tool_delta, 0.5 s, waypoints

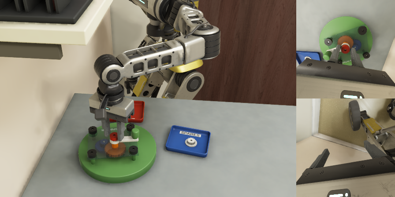R -88 1073 1535, 0 100 0, 45 0 -89, 110. L -94 587 656, 0 100 0, -91 0 42, 33. Base. Camera 1532, 0 58 82, 100 0 0

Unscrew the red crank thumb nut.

R499500500500499501500 L500500500500500499467 B500500500
